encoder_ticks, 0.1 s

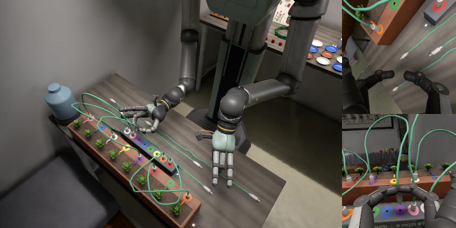R joints 1 -3 -34 78 37 6 93, 639 -57 118, 100 -4 -5, -4 -100 3, 0, tips 0 -10 128, 23 103 128, 0 6 131, -23 103 128. L joints 8 15 -18 106 34 -87 24, 580 276 121, 44 17 -88, -68 -57 -46, 18, tips 0 19 129, 23 -103 129, 0 -17 130, -23 -103 129. Torso joints 810. Base. Camera 968 396 855, -50 -41 -76, -64 77 0
2063,2012,1657,2931,2471,2115,3102,0,0,-10,128,23,103,128,0,6,131,-23,103,128,2139,2217,1840,3256,2432,1062,2317,18,0,19,129,23,-103,129,0,-17,130,-23,-103,129,810,0,0,2048

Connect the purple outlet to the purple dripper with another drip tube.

2073,2006,1663,2893,2463,2150,3125,0,0,9,114,23,103,128,0,-24,104,-23,103,128,2108,2141,2017,3238,2324,1051,2144,17,0,19,129,23,-103,129,0,-17,131,-23,-104,128,810,0,0,2048
